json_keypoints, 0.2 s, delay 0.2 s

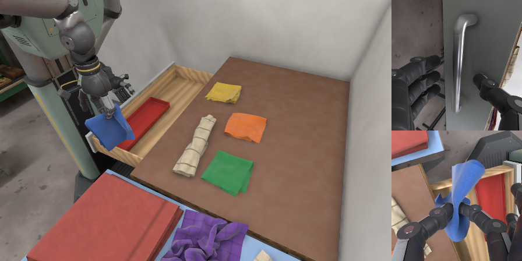R 342 -157 977, 0 -1 -100, -99 17 0, 1, tips 0 -12 145, 23 77 145, 0 7 147, -23 78 145. L 94 198 720, 88 -5 -47, 47 -3 88, 44, tips 0 32 145, 23 -30 147, 0 -30 146, -23 -30 147. Base. Camera 844 -506 1429, -34 63 -70, 89 46 -2
{"right": {"points": [341.7, -156.1, 1096.9, 351.6, -158.8, 976.9, 331.4, -155.3, 976.9], "thumb": [0.0, -11.7, 144.8], "index": [23.0, 77.5, 145.0], "middle": [0.0, 6.6, 147.0], "ring": [-23.0, 78.0, 145.4]}, "left": {"points": [-11.7, 204.6, 776.3, 108.9, 197.0, 747.7, 78.8, 199.1, 691.5], "thumb": [0.0, 31.5, 144.8], "index": [23.0, -29.9, 146.9], "middle": [0.0, -29.9, 146.4], "ring": [-23.0, -29.9, 146.7]}, "base": [0.0, 0.0, 0.000]}

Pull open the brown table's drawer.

{"right": {"points": [341.7, -156.1, 1097.0, 351.4, -158.8, 977.0, 331.7, -155.4, 977.0], "thumb": [0.0, 4.0, 137.1], "middle": [0.0, -17.8, 133.5], "ring": [-23.0, 77.9, 145.4]}, "left": {"points": [-21.2, 203.3, 780.0, 99.5, 195.7, 751.7, 69.2, 197.7, 695.0], "thumb": [0.0, 32.5, 144.7], "index": [23.0, -30.0, 146.8], "middle": [0.0, -30.3, 146.1], "ring": [-23.0, -30.0, 146.6]}}
